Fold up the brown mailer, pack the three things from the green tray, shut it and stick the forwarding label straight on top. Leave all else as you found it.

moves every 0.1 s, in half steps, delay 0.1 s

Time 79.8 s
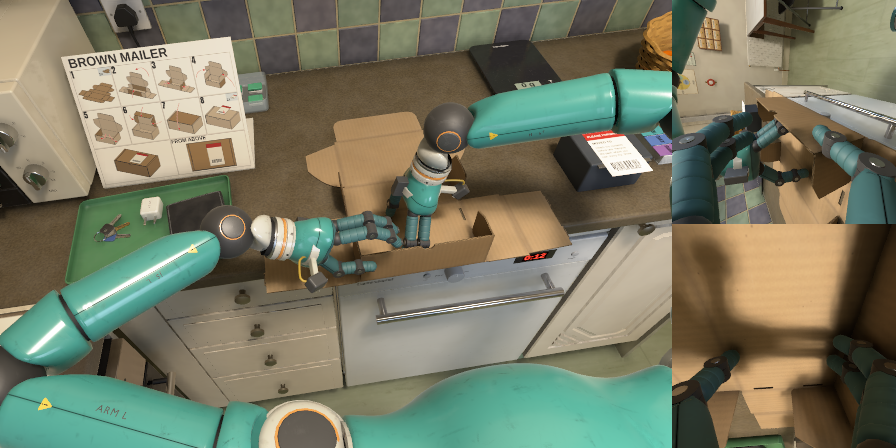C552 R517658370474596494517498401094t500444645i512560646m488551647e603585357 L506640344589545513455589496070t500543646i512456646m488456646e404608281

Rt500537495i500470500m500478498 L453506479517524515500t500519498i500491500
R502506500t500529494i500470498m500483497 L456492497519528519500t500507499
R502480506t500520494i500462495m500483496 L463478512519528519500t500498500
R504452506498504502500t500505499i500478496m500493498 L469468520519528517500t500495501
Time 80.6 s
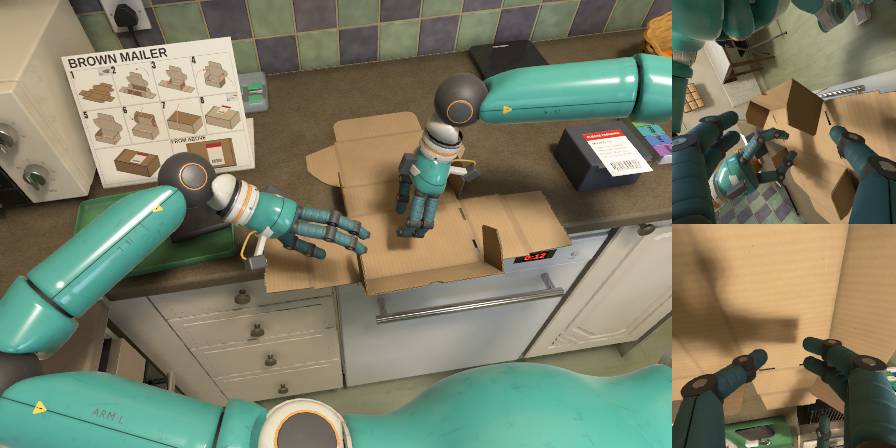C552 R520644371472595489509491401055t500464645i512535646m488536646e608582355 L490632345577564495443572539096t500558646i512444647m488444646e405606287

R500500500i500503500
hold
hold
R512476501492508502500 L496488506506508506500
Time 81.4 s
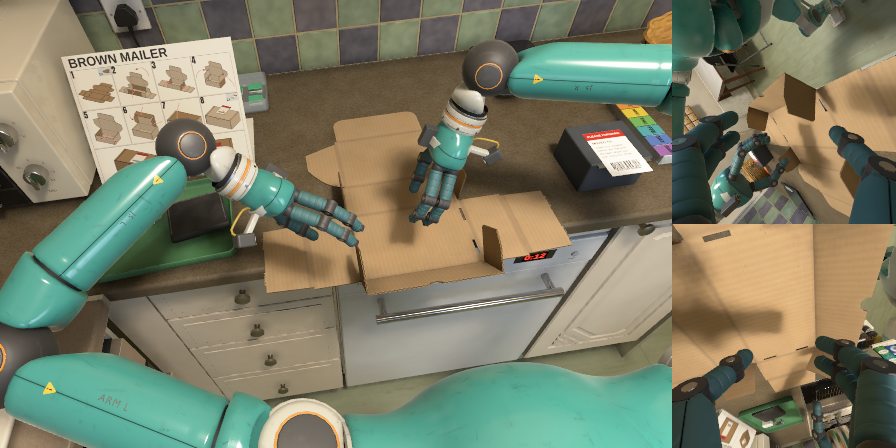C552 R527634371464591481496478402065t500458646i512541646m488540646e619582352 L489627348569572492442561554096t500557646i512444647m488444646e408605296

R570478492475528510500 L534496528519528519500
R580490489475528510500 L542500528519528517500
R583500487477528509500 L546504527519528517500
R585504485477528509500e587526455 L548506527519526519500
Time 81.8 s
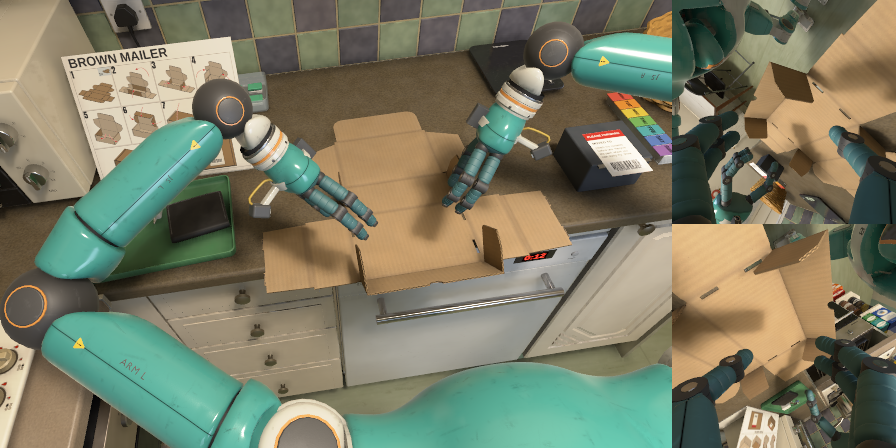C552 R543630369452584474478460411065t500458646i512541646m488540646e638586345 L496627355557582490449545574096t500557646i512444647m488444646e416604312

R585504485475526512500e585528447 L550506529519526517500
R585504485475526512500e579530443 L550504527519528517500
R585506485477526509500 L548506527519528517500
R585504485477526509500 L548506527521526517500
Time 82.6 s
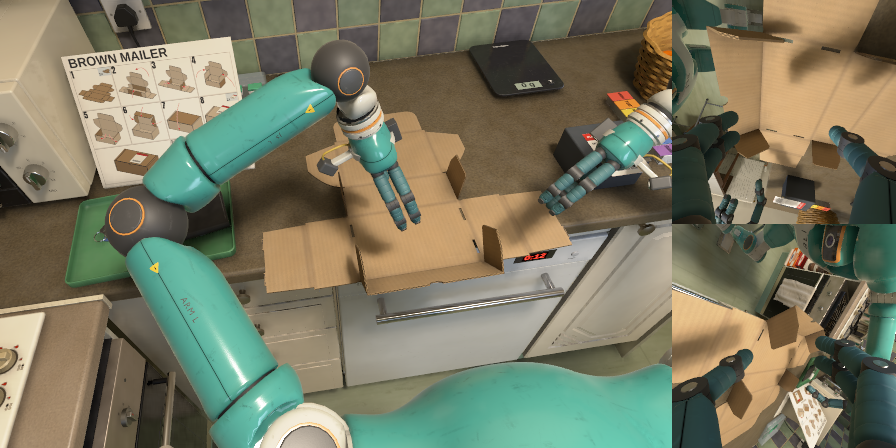C552 R580631362428563473456427447065t500458646i512541646m488540646e669601316 L516631367530595498478509597096t500557646i512444647m488444646e439600334

R564530490475526510500 L517568511508510506500
R548546493475526510500 L506590506504506502500e492532506
R536560498477526509500 L502596502
R528572500477528509500 L500580500
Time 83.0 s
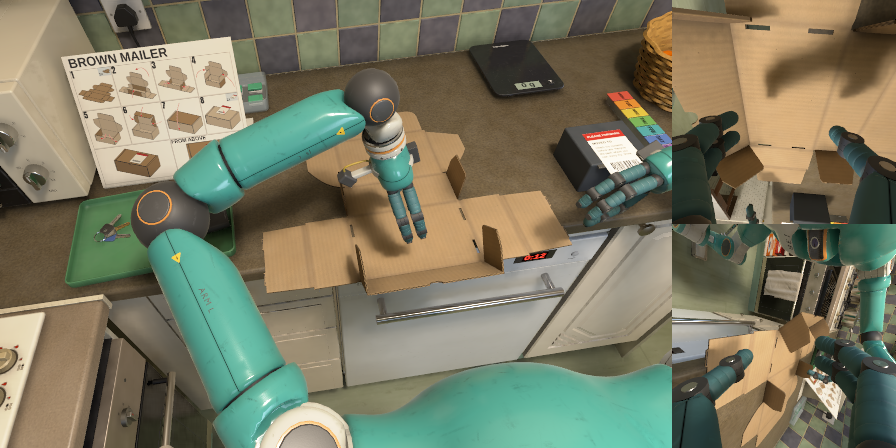C552 R593639360418552478454416471065t500458646i512541646m488540646e674607305 L520647369526597501485503599096t500557646i512444647m488444646e439607336

R522580501479526509500 L500558498
R514578499484518507500e504510494 L498544498
R504566502490512503500e500508506 L498532500
R483538511 L498518502
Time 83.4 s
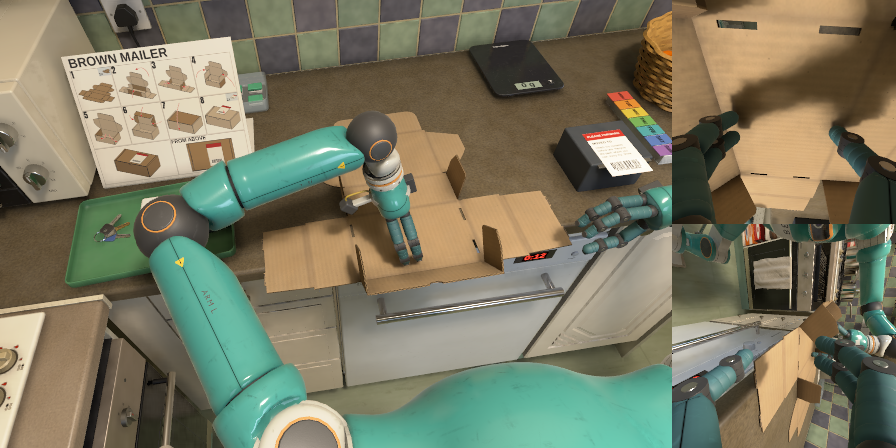C552 R597656360411544485457410491065t500458646i512541646m488540646e675609303 L520659369526596501485503599096t500557645i512444647m488444646e437611336

R461514520 L500518500
R452502527
R452498527
R453498525
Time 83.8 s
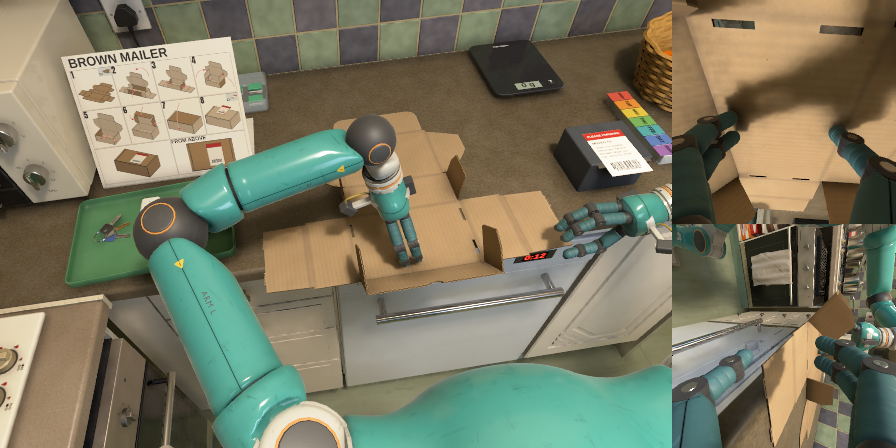C552 R589659365411544486456410493065t500458646i512541646m488540646e672607312 L520659369527596502485502599096t500557645i512443646m488444646e437611336

R457498523 Li500501501
R473498516
hold
hold
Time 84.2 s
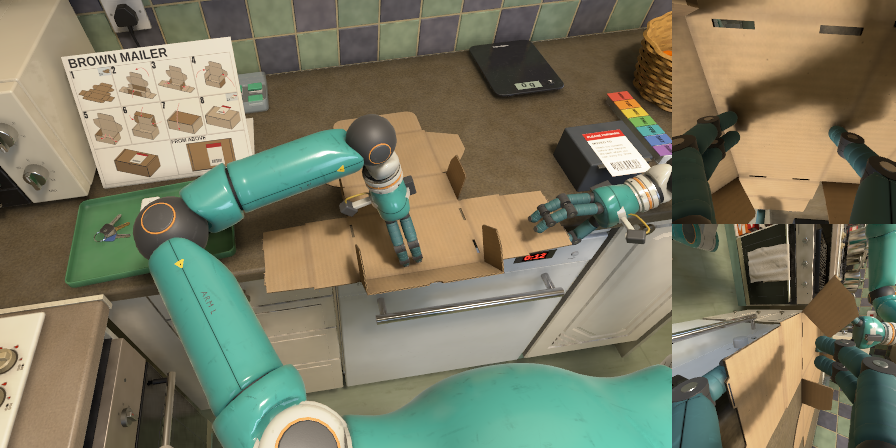C552 R581658368411544486456410493065t500458646i512541646m488540646e670606317 L520659369526596502485502599096t500557645i512443646m488444646e437611336

hold
hold
Lt500501501
hold
R502500504
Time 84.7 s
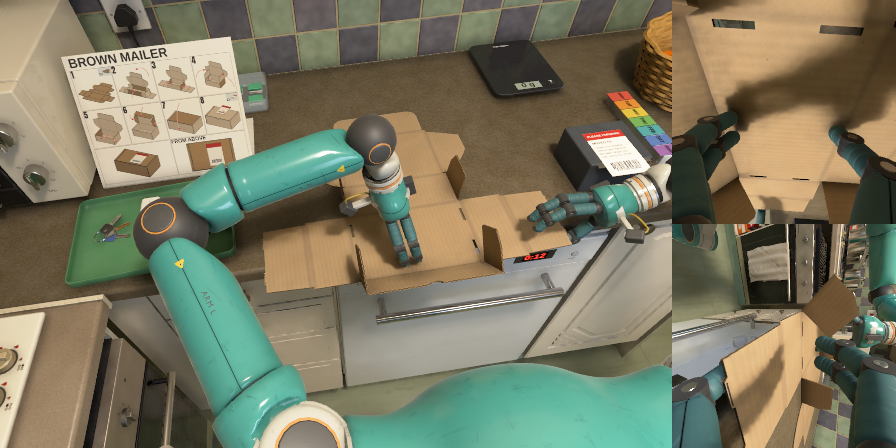C552 R582658368411544486456410493065t500458646i512541646m488540646e670606317 L520659369526596502485502599096t500557646i512444646m488444646e437611336

hold
Li500501501
Li500501502
hold
R498476502 Lt500501500
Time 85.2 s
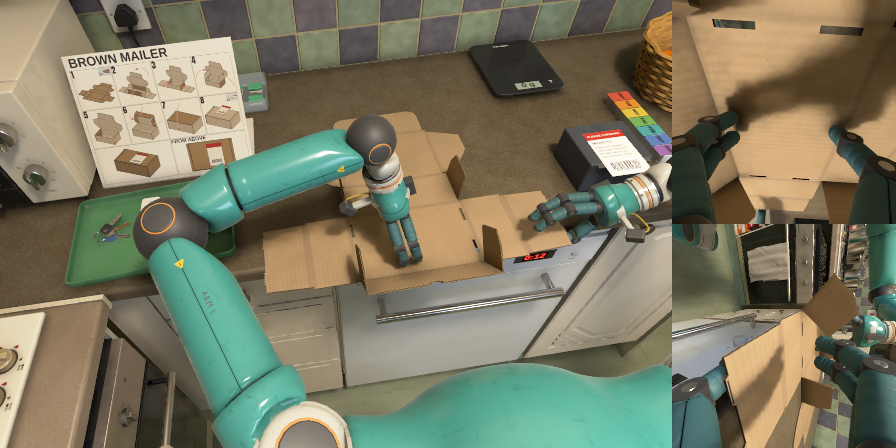C552 R582658369411544486456410493065t500458646i512541646m488540646e670606317 L520658369526596502485502599096t500557646i512444647m488444646e437611336

R494432504 Li500502501
R484402507
R471398512
R453406513
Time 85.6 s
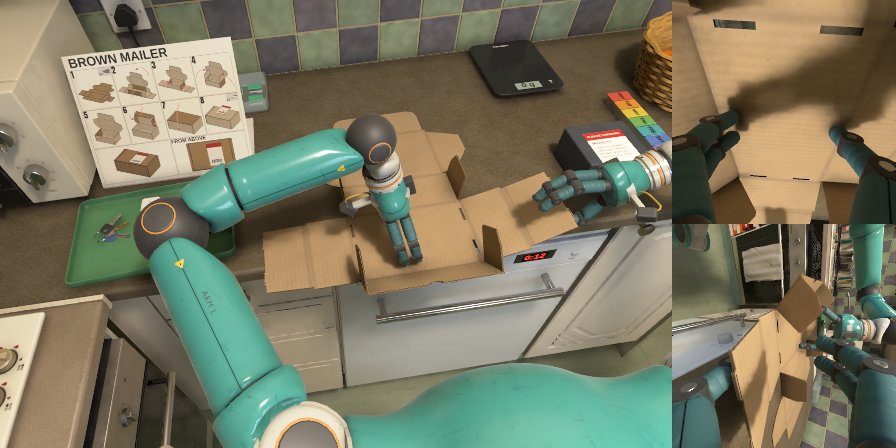C552 R578640370412544486456410493067t500457646i512541646m488540646e670604316 L520658369526596501485503599096t500557646i512444647m488444646e437611337

R436418508
R422432501e472468536
R409446491t500502499
R401464488 Li500501500
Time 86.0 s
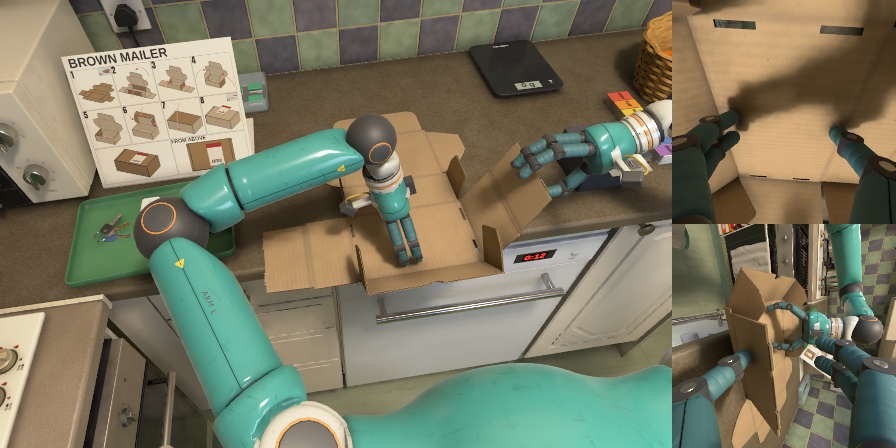C552 R561624369412545486456410493067t500457646i512541646m488540646e664598323 L520658369526596501485503599096t500557646i512444647m488444646e437611337

R397486486t500502500
R401502486t500502500
R415518487
R429526490e460484538
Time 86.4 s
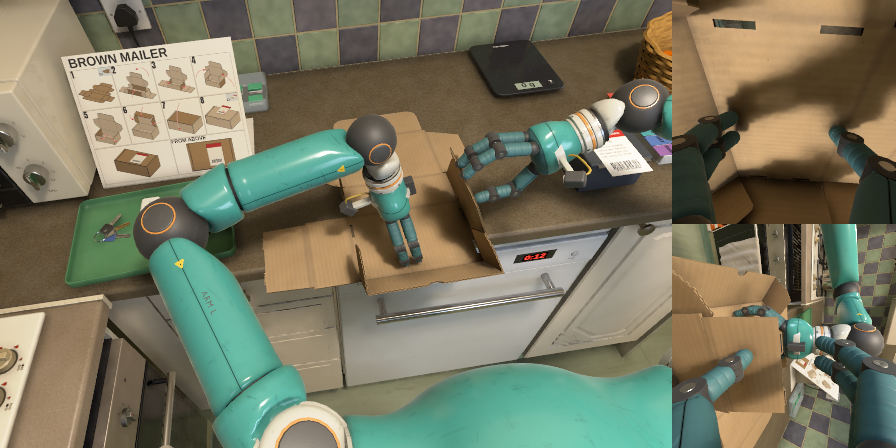C552 R540623366412545486456410493066t500458645i512541646m488540646e655592334 L520659369526596502485502599096t500557646i512444646m488444646e437611336

R441530491e466488532 Li500501501
R460524496e471496526 Lt500501499
R484514499t500501501
R502488502504494500500t500500501
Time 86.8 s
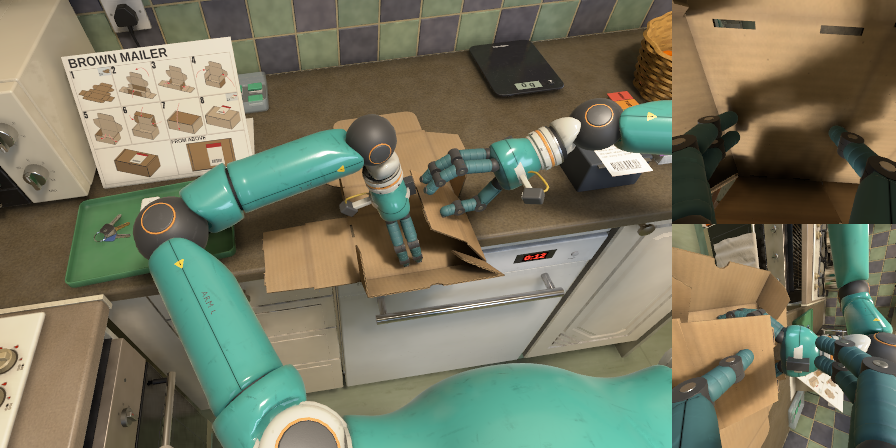C552 R531628365411544486456410493064t500459645i512541646m488540646e649591339 L520659369526596501485503599096t500557645i512444646m488444646e437611337

R510460505514482495500
R514442507521474491500 L498518500t500500501
R514438507523472489500t500499500
R514440507523472489500
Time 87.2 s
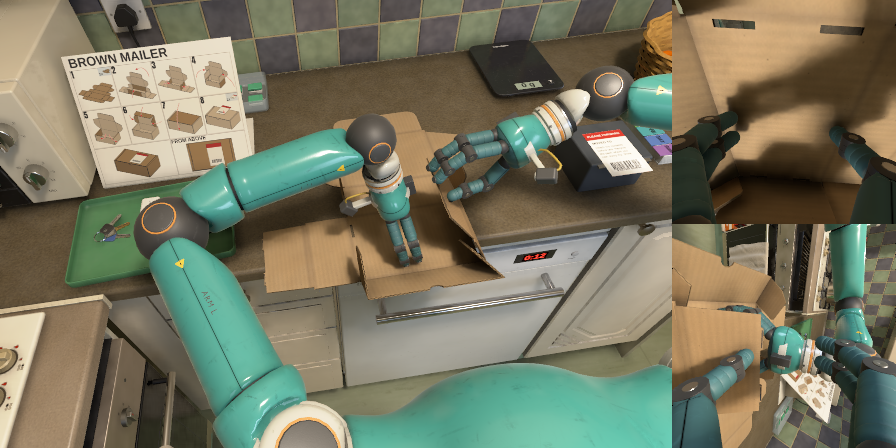C552 R534617365418552478454416473065t500459646i512541646m488540646e646587339 L520659369526596501485503599096t500557645i512444646m488444646e437611337

R514438507523472491500
R514440507523474491500
R514440507523474491500e468468502
R506456506521474491500 L498502500
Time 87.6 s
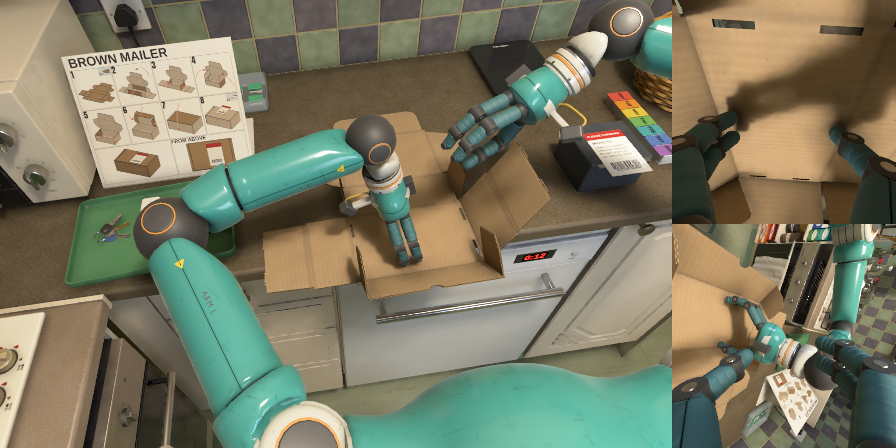C552 R538603366427563473456426448065t500458646i512541646m488540646e641581339 L520659369526596501485503599096t500557645i512444646m488444646e437611336

R494478506519478491500 L500474500i500502502
R490492507514484493500 L500462502t500500501i500501501
L500476500i500500499
Lt500499500i500499499
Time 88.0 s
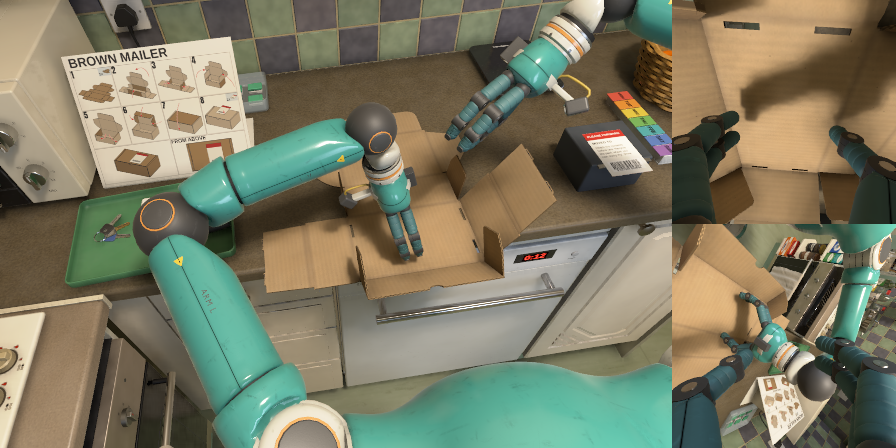C552 R537600367434569471460434436065t500458646i512541646m488540646e635578341 L519654369526597501485503599096t500558646i512445648m488444646e438609336

L500498500t500500499
hold
L500500500
hold
R500502500 L502502498
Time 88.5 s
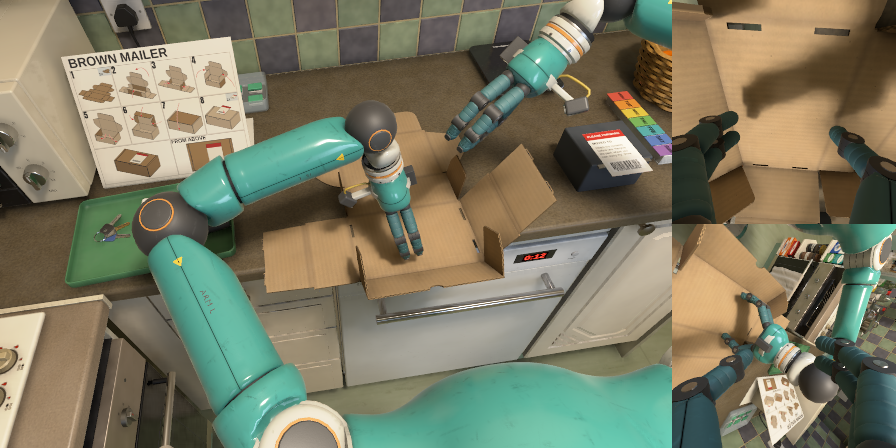C552 R537600367434569471460434436065t500458646i512541646m488540646e635578341 L519653369526596501485503599096t500558645i512444647m488444646e438609336

hold
hold
hold
Rt500492499i500508500m500509500 L490482499494486494500t500508500i500492500m500492500
Rt500485499i500515500m500516500 L480462497489474487500t500516500i500483500m500487501
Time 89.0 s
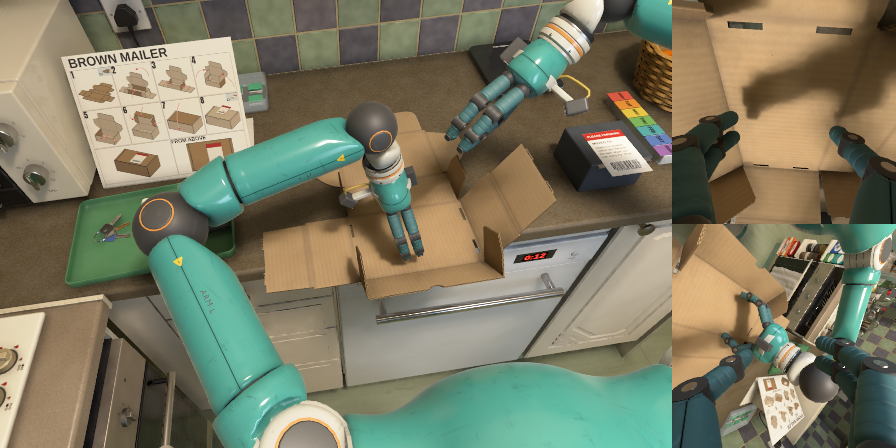C552 R537600367434569471460434436066t500458646i512541646m488541646e635578341 L520653368527596500484504599097t500558645i512444647m488444646e437609335

R498500498t500486500i500514500 L476454497487470483500t500512501i500488500m500484500
R496502498502498500500m500508500 L476458497485470483500t500506501i500490499
R488510503506494498500 L476456497485470483500t500504500m500495500
R478520505510488495500 L476458497487470483500
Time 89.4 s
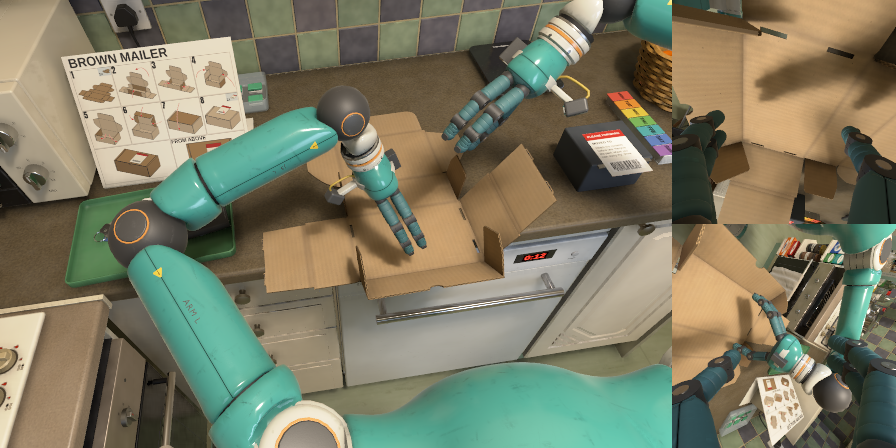C552 R537601366434569471460435435095t500443646i512555647m488555646e634578342 L514643368539592498463517591126t500572646i512428647m488427647e430607329

R472524506514484495500 L474462496487470483500i500499500
R470522506514484495500 L470468494487472483500
R472524506514484493500 L464474494487472483500
R474528506516484493500 L460484494487470483500
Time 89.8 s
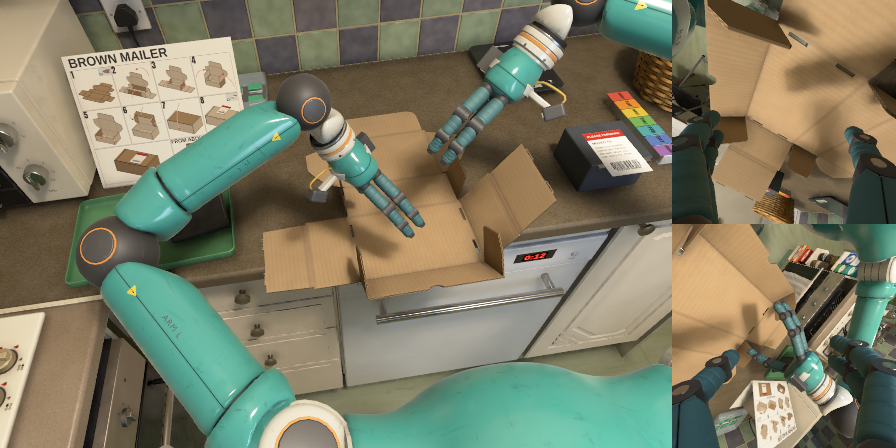C552 R531606368440575471466443425096t500443646i512556646m488556646e626577346 L508635367551586500447532578126t500575645i512426646m488426647e422607321

R476536505518482493500 L453492493487470483500
R476544503520478493500 L449496491485470483500
R478552501521474491500 L449498491485470483500
R480556501521474489500 L453498493487472483500
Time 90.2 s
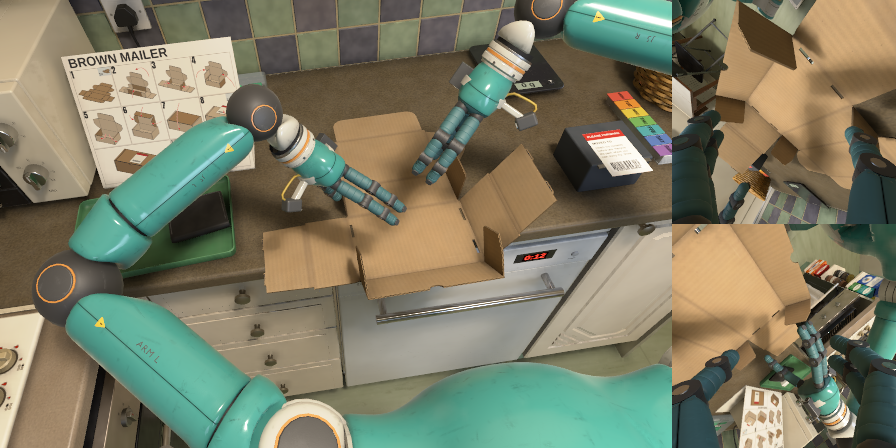C552 R526615369450582473476457413096t500443646i512556646m488556646e619577349 L498633365562579504436547560126t500575645i512426646m488426647e413608309

R482560501523474491500e467498510 L457498493485472485500
R482562501525472490500 L460498496483472485500
R482560499525472490500 L466498500481474485500
R482562501523472489500 L474498502477476487500
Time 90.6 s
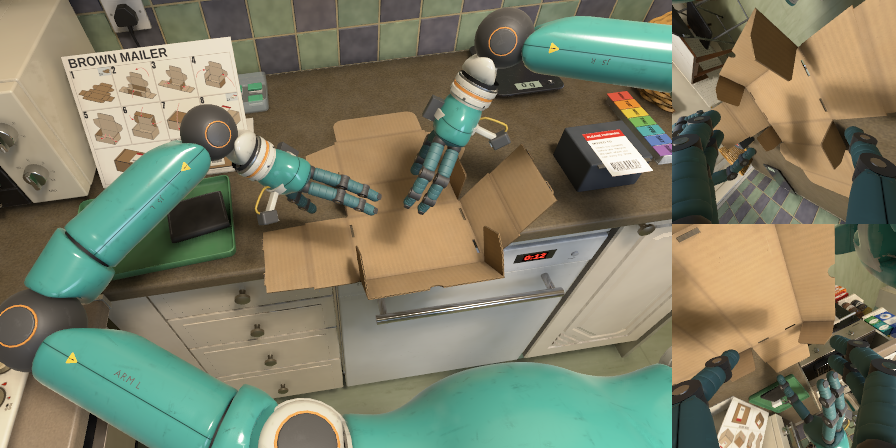C552 R522628369462590480492475403096t500443646i512556646m488556646e612578352 L489632364569572509431561539126t500575645i512426646m488426647e408609298

R482562501523474489500 L480498505475476487500
R482560501523474491500 L486500507475478487500
R486562499520478493500 L488498507473478488500
R490564499514484495500 L488498509473478488500
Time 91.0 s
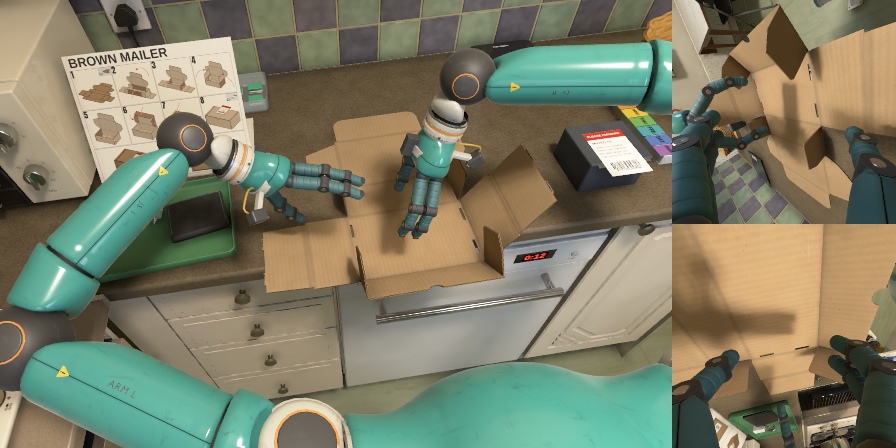C552 R518642370473596489511492401096t500443646i512556646m488556646e604580354 L485631365574566509433573514126t500575645i512426646m488426647e407609296

R494564500508492498500 L490498509473478490500
R498558500 L490498509473478490500
R500544500500500500500e494510506 L490498509473478488500
R500530500 L490498509473478488500
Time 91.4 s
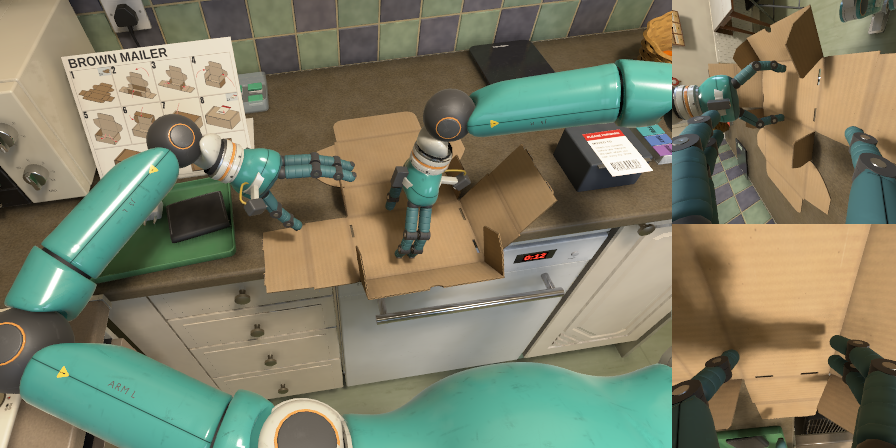C552 R517656370475596493516497401096t500443646i512556646m488556646e602583356 L483631367579561509440579487126t500575645i512426646m488426647e407609295

R500520500 L488498507473478490500e500494494
R502518500502500500500 L488500507473478490500
R502518498506500500500 L490500509475478487500
R502516496512500499500 L491500511473478488500
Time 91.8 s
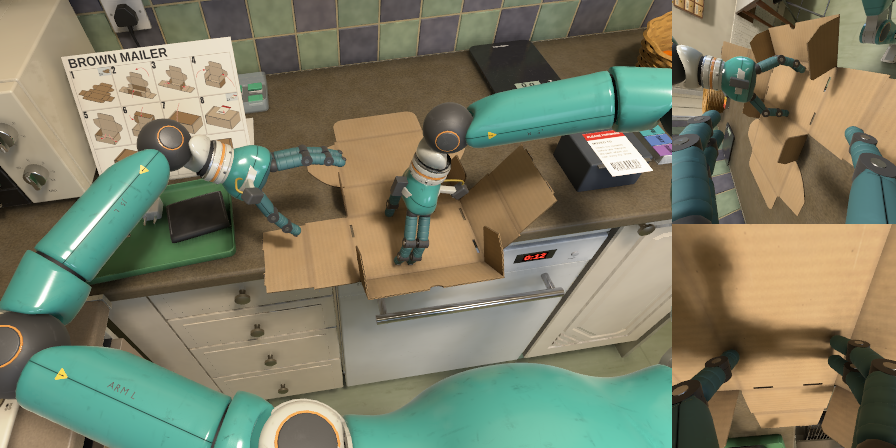C552 R517658370474596495516499401096t500443645i512556646m488556646e602583356 L481630368582556510452578461126t500575645i512426646m488426647e406609294

R502514494516500501500 L490502507473478490500
R504514494516500503500i500500502 L494504504473480490500
R504516494518500503500 L498508502471480490500
R504516496518500501500 L500512500469480490500
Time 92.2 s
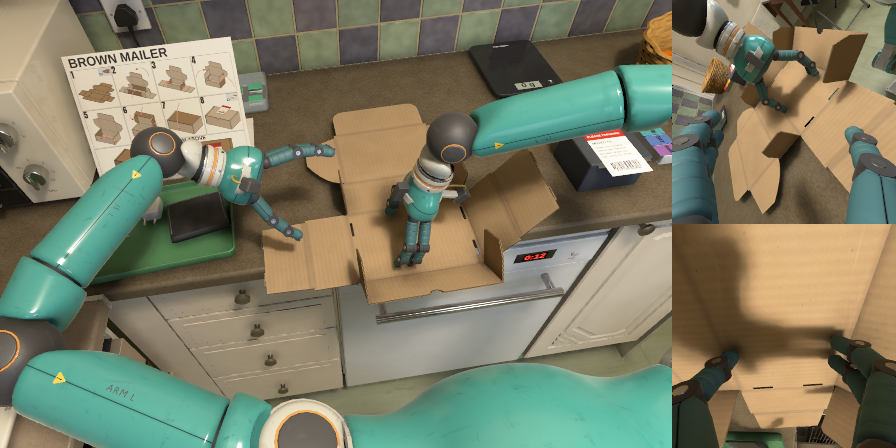C552 R517658369473596505516510402096t500442645i512555646m488556646e603578353 L480630370585551513466571438126t500575645i512426646m488426647e406609292

R502516496518500501500 L504518496469482492500
R502518496516500501500 L506522494469482492500
R502518498510500501500t500502500 L508524492469482492500
Ri500502501 L508524492469482492500
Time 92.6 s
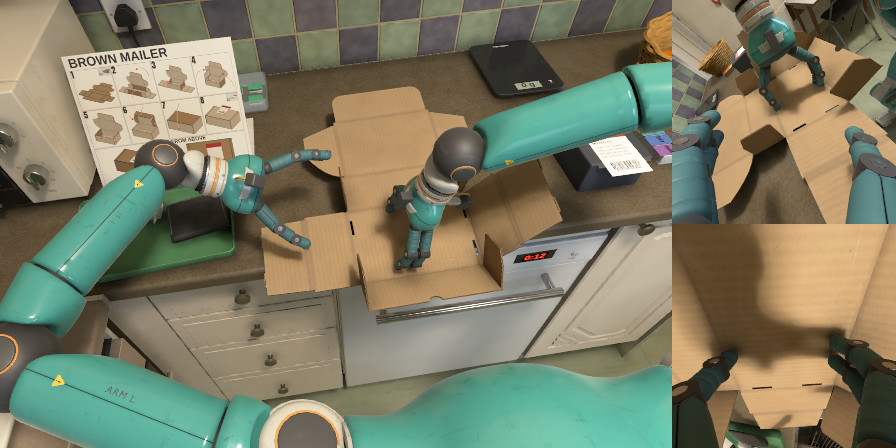C552 R517657368471594516516522404097t500441645i512554646m488556646e602574350 L481635368586548513481555419126t500575645i512426646m488426647e405610290

Ri500503501 L510526491469484492500
Rt500504501 L508524492470484494500
Ri500504501 L508522494474486494500e500494494
L506518496478488495500e504480496
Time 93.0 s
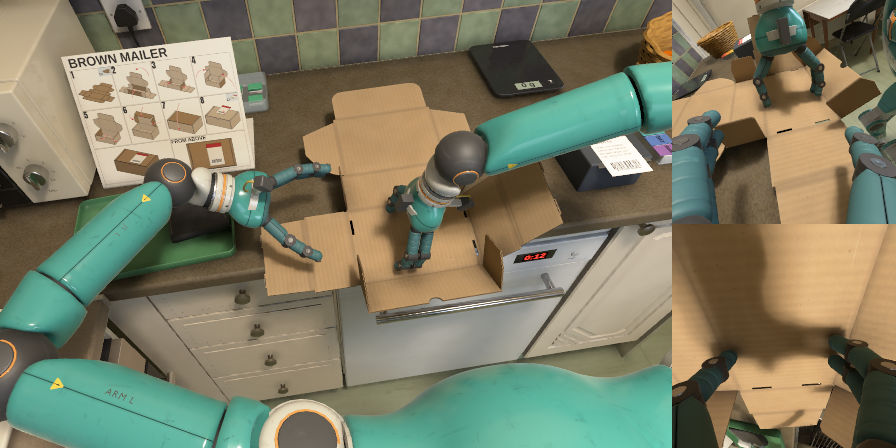C552 R517657368471594517516522404097t500441645i512554647m488556646e602574350 L483640366587547513495536407126t500575645i512426646m488426647e405609289

Rt500504501i500504501 L506516494478488495500e508470498
Rt500505501i500504501 L506516494478488495500e508468496
Ri500505501 L506518494480488495500e510466499
L506520494478488495500e512464503
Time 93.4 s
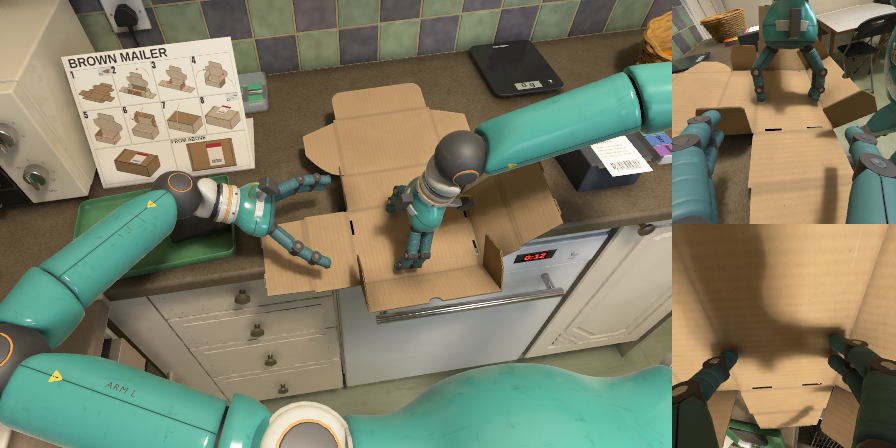C552 R517657368471594517516522404097t500442645i512555647m488556646e602574350 L484643364588545514505519402126t500575645i512426646m488426647e406602288

L506522494474486494500e514464507
Ri500505500 L506522492474486494500e514466505
Rt500505501 L504516496484490497500e508480504
Le502494500
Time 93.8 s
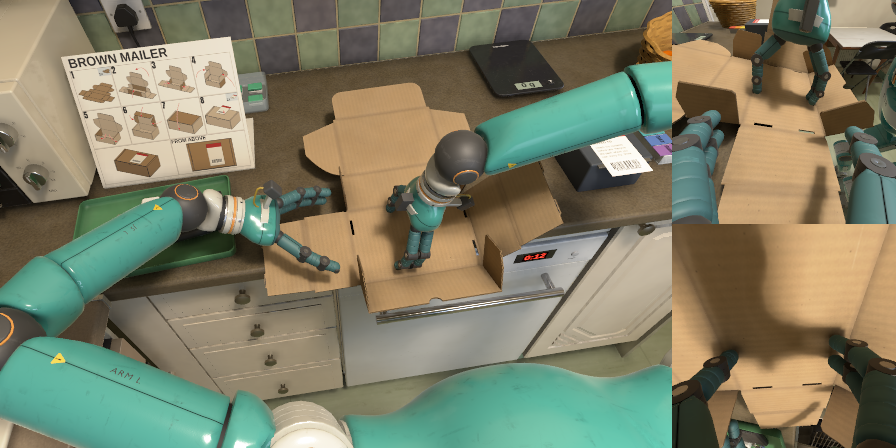C552 R517657368471594517516522404096t500442645i512555647m488556646e602574350 L486648363589544514515501401126t500575645i512426646m488426647e409596289

L498502500498500500500
Rt500505500i500505500
L498500502
hold
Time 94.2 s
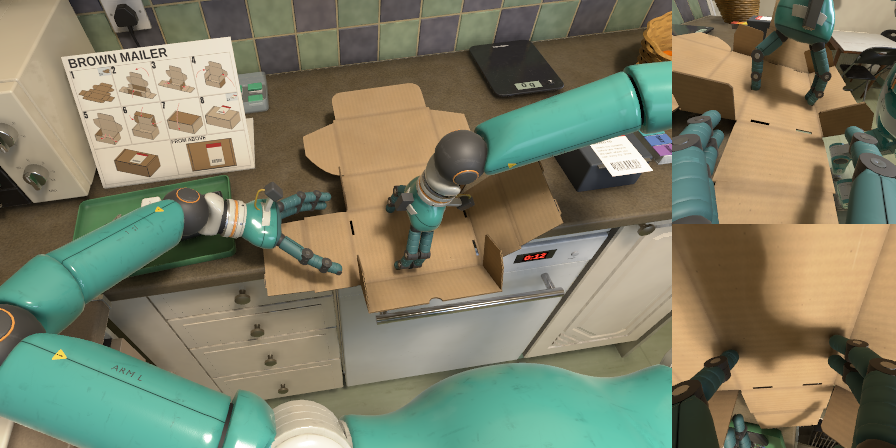C552 R517657368471594517516522404096t500443645i512556647m488556646e602574350 L486648363589544514516500401126t500575645i512426646m488426647e409596289

hold
Rt500505501
Ri500505499 L498502504
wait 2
L500500500
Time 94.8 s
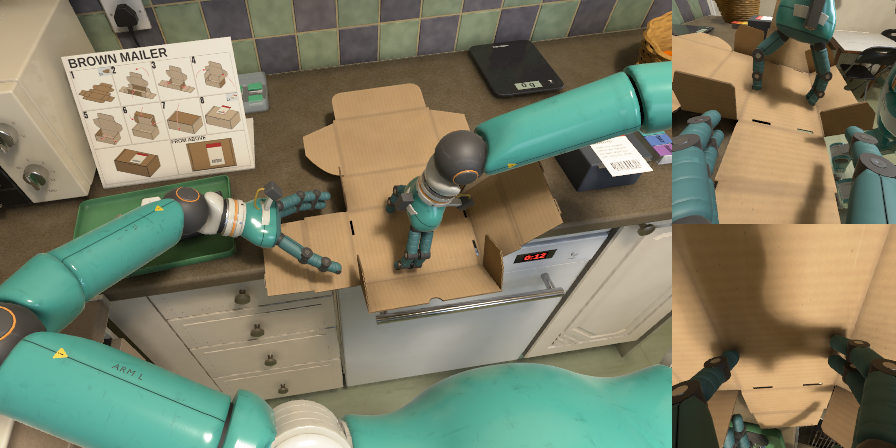C552 R517657369471594517516522404096t500443645i512556646m488556646e602574350 L486648363589544514516500401126t500575645i512426646m488426647e409596290

Ri500505501
Lt500502499i500498500m500498499
Lt500509495i500491496m500491495
Lt500518488i500481490m500481489
Ri500506500 Lt500523483i500477484m500476484
